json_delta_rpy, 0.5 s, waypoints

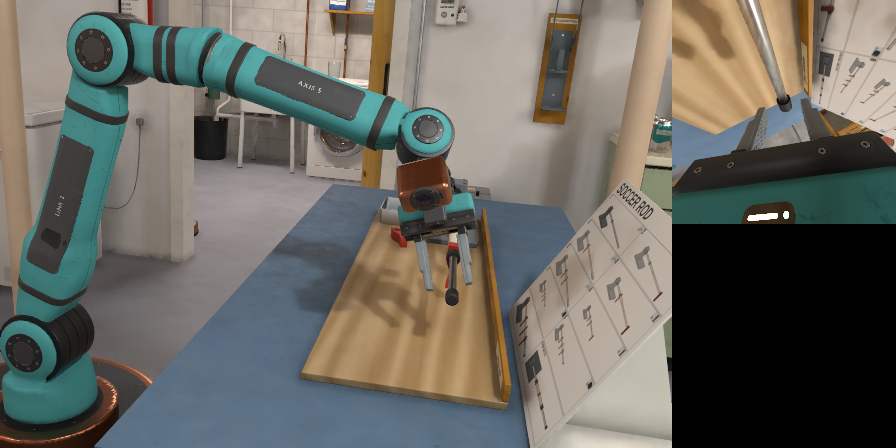R 838 -96 924, 30 -48 -82, 95 7 31, 46. Camera 880 -1003 1264, -22 93 -29, 97 25 6

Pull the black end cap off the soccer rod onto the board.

{"arm": {"position": {"x": 6.4, "y": -6.8, "z": -13.8}, "rotation": {"roll": 0.0, "pitch": -0.1, "yaw": 0.0}, "grip": 0.06}}
